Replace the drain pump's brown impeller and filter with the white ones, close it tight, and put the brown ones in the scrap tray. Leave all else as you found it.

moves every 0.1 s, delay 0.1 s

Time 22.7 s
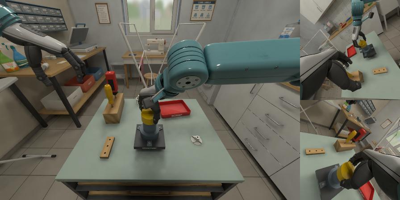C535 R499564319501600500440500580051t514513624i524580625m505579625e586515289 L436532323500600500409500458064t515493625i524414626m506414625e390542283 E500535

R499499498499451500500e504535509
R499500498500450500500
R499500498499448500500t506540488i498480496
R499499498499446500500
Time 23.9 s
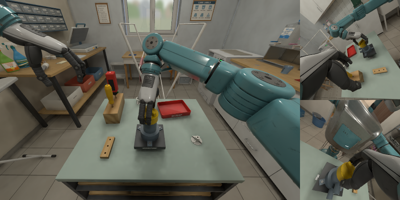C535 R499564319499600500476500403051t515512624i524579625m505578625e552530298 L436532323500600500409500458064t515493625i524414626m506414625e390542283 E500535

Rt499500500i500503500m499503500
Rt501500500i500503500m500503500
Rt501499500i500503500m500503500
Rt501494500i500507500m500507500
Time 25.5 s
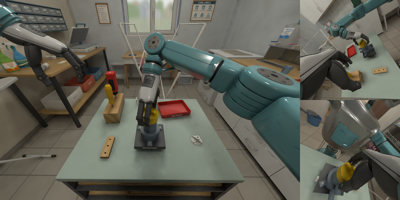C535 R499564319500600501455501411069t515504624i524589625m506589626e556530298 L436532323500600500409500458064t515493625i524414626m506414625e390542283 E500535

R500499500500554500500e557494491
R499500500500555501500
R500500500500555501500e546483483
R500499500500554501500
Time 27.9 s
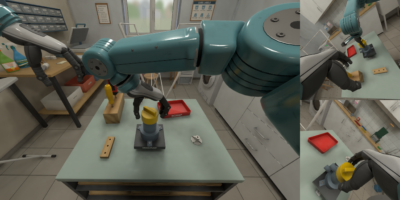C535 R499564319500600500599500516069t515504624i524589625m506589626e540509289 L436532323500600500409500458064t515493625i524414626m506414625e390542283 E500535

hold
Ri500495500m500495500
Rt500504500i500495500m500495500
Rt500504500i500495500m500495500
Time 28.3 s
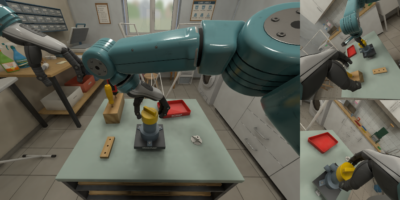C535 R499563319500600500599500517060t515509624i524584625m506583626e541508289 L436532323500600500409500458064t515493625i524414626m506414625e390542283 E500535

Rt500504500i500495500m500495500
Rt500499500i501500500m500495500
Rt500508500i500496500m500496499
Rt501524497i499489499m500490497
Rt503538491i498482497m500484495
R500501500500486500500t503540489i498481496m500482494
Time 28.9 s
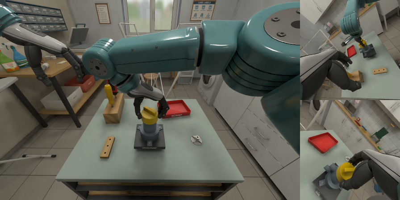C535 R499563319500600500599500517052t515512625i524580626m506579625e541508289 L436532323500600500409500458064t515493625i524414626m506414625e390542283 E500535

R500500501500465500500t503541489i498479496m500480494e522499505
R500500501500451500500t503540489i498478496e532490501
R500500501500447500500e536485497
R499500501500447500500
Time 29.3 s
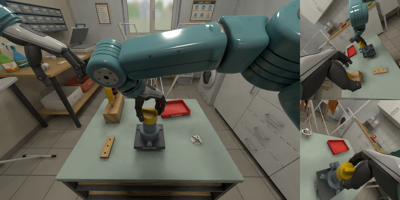C535 R499564319500600500576500565051t515513625i524580625m506578625e548506290 L436532323500600500409500458064t515493625i524414626m506414625e390542283 E500535

R499500501500447500500e546497499
R499500500500446500500
R499500499500446500500
R499500499499447500500e547519500
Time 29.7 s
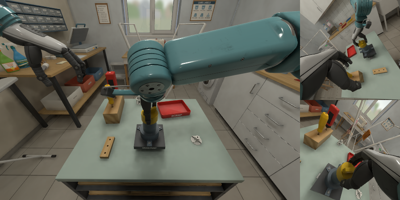C535 R499563319500600500508500600051t514513625i524580625m506579625e567505289 L436532323500600500409500458064t515493625i524414626m506414625e390542283 E500535

R498500499499447500500
R498500498500447500500
R499500498500448500500t506540489m499479494
R499500498499449500500
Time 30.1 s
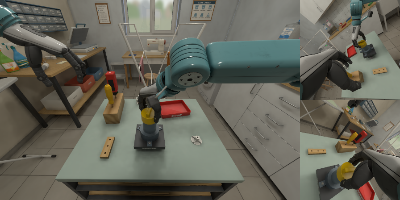C535 R499563319500600500435500576051t513513625i524580626m506579625e586515289 L436533324500600500409500458064t515493625i524414626m506414625e390542283 E500535

R499500498499450500500
R499500498499450500500e494536512
R499500497499448500500
R500500497499446500500
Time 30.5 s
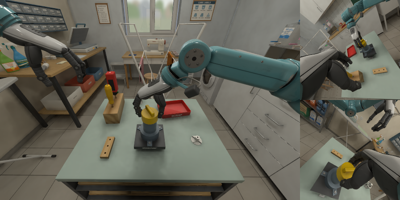C535 R499563320500600501401500513051t515513625i523580626m505579625e589528292 L436532323500600500409500458064t515493625i524414626m506414625e390542283 E500535

R500500497499446500500
R500500497499446499500e454504512
R500500497499445499500e448494509
R501500497499445499500
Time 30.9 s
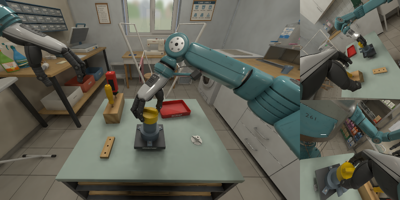C535 R499563319499600501421500439051t515513625i523580626m505578625e574535298 L436532323500600500409500458064t515493625i524414626m506414625e390542283 E500535

R501500497499445499500e443485499
R501499497499454499500e452480495
R501497498499474498500
R501496498
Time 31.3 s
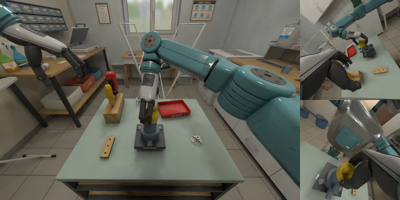C535 R499563319499600500479500402051t515512625i523579626m505578625e553529298 L436532323500600500409500458064t515493625i524414626m506414625e391542283 E500535

hold
R501498498500500499500
Re500495499
hold
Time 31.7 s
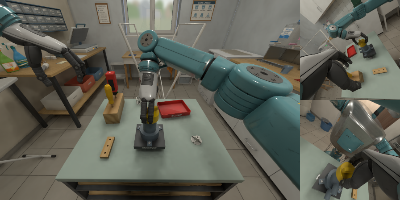C535 R499562319500600500482500402051t516513625i524579626m505578625e549528298 L436532323500600500409500458064t515493625i524414626m506414625e390542283 E500535

hold
R500500500
hold
hold
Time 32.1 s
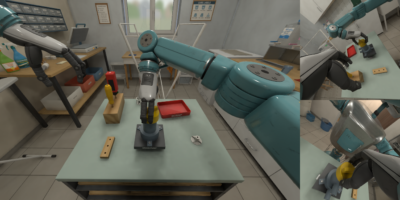C535 R499562319500600500482500402051t516513625i524579626m505578625e549527297 L436533324500600500409500458064t515493625i524414626m506414625e390542283 E500535

R502485501500502500500e500485496
R505474504500506500500t502540488m501481494e501472492
R511480507500519500500e520477495
R516496510500533500500e542490500
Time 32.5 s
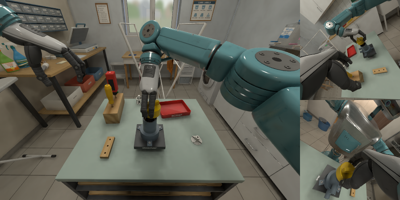C535 R501555320500600500475500403051t516512625i524579626m506578625e549521296 L436532323500600500409500458064t515493625i524414626m506414625e390542283 E500535

R521505514500541500500e556496498
R522507515500543500500e558501495
R522508514500542501500e556508494
R522508514500542501500e553508490
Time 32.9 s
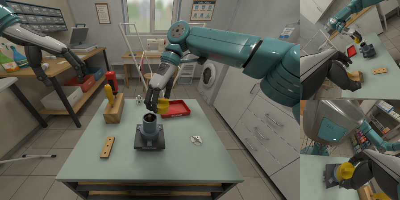C535 R509557325501600500425501434051t516512624i524579626m507578625e570518295 L436532323500600500409500458064t515493625i524414626m506414625e390542283 E500535

R521508514500542500500
R519510513500542500500
R517511512500542500500
R516512511500542500500e530489479
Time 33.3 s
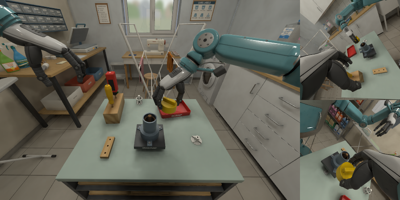C535 R518561331501600500400501491051t516512624i524579626m507578625e590520289 L436532323500600500409500458064t515493625i524414626m506414625e390542283 E500535

R515516510500538501500e523486480
R514521509500532501500e516490485
R513530509500519500500
R511539507500507500500
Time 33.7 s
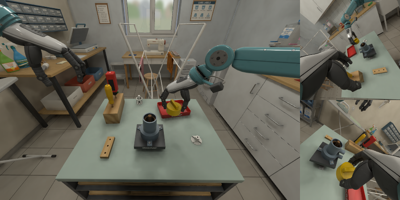C535 R524569335500600500409500541051t516512624i524579626m507578625e600516281 L436532323500600500409500458064t515493625i524414626m506414625e390542283 E500535

R507546504
R502547501e500519507
R500546500e497515507
R499542500
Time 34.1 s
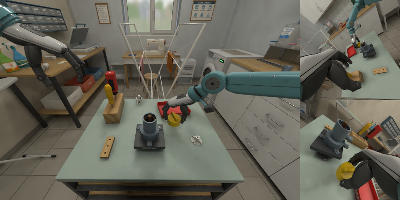C535 R527588337500600499410500543051t516512624i524579626m507578625e602523283 L436532323500600500409500458064t515493625i524414626m506414625e390542283 E500535

R500530500
R500517500t502531493i498484497m499485496
R500507500t500511499i499494499m500495499
Rt500499500i500501500m500501500
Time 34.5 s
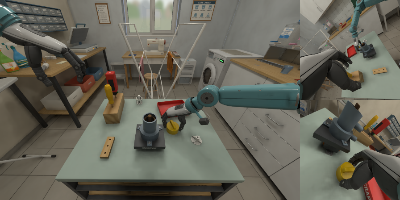C535 R527600337500600500410500543051t516512624i524579626m506578625e601529285 L436532323500600500409500458064t515493625i524414626m506414625e390542283 E500535

Rt500499500
Rt500499500i500502500m500502500
Rt500499500i500502500m500502500
Rt500495500i500506500m500506500
Rt500491500i500510500m500510500
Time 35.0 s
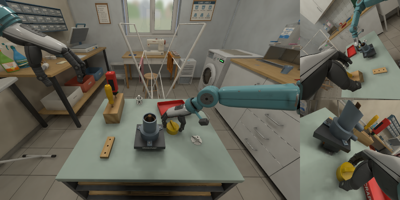C535 R527600337500600500410500543057t515509624i524582625m506581626e601529285 L436532323500600500409500458064t515493625i524414626m506414625e390542283 E500535

Ri500510500m500510500
Rt500496500i500504500
Rt499500500m500502500
Rt500501500
Rt500501500
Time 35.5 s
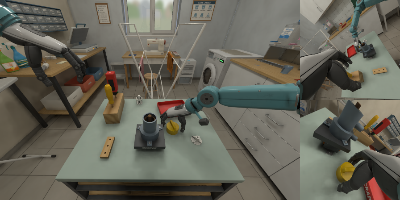C535 R527600337500600500410500543074t515502624i524591626m506591626e601529285 L436532323500600500409500458064t515493625i524414626m506414625e390542283 E500535

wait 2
R500488500
R500475500t500502500i500498500m500497500
R500467500t500508500i500493500m500492500
R500464500t500512500i500489500m500488500e500483495
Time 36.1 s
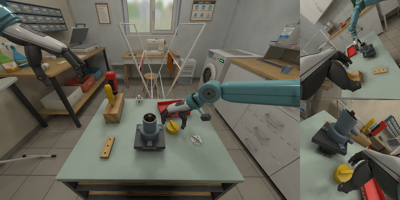C535 R527593337500600500410500543072t515503624i524590626m506590626e602527284 L436532323500600500409500458064t515493625i524414626m506414625e390542283 E500535

R499457500t500511500i500489500m500488500e500480494
R496451498t500510500i500489500m500488500e498480494
R488452492t500510500i500488500m500487500e495477494
R478457486t500510500i500488500m500494500e490476496
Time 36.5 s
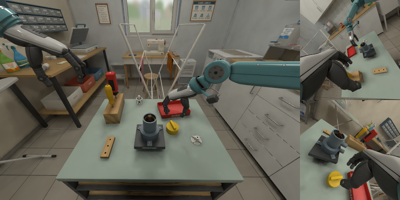C535 R525574336500600500410500543044t515516625i524576626m506574626e602519282 L436533324500600500409500458064t515493625i524414626m506414625e390542283 E500535

R469465480t500510500i500494500m500494500e486475497
R463473475t500502499i499497499m500496499e481477500
R460477474t501514497i499491498m500490497e479476499
R461482474t500500499i500499500m500499500e478478499
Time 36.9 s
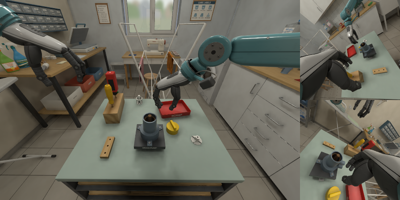C535 R512560327500600500410500543026t515525624i524567625m506566625e596509280 L436532323500600500409500458064t515493625i524414626m506414625e390542283 E500535

R468496479t501510498i500495499m500496499e480485501
R478509485t499496501i500504501m500504501
R489509493
R496504497
